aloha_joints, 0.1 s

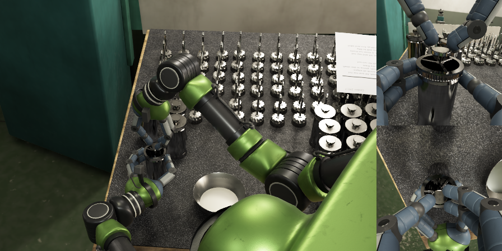R joints -10 36 84 15 -83 159, 697 -80 149, -1 0 -100, -82 -57 1, 9, tips 0 -13 146, 12 13 147, -12 13 147. L joints -8 26 54 91 -83 -10, 691 -74 98, 63 -78 -1, -78 -63 0, 45, tips 0 30 144, 12 -33 146, -12 -31 146. Torso joints 580. Camera -161 511 1157, 57 -46 -68, -64 -77 -1
[-0.146, 0.454, 0.943, 1.582, -1.442, -0.167, 0.36, 0.000, 0.030, 0.144, 0.012, -0.033, 0.146, -0.012, -0.031, 0.146, -0.179, 0.628, 1.460, 0.268, -1.449, 2.772, 0.07, 0.000, -0.013, 0.146, 0.012, 0.013, 0.147, -0.012, 0.013, 0.147, 0.580]

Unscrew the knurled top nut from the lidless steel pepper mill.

[-0.149, 0.458, 0.933, 1.581, -1.440, -0.169, 0.24, 0.000, 0.004, 0.136, 0.012, -0.010, 0.141, -0.012, -0.008, 0.139, -0.187, 0.609, 1.464, 0.227, -1.409, 2.825, 0.07, 0.000, -0.014, 0.146, 0.012, 0.013, 0.147, -0.012, 0.013, 0.147, 0.580]
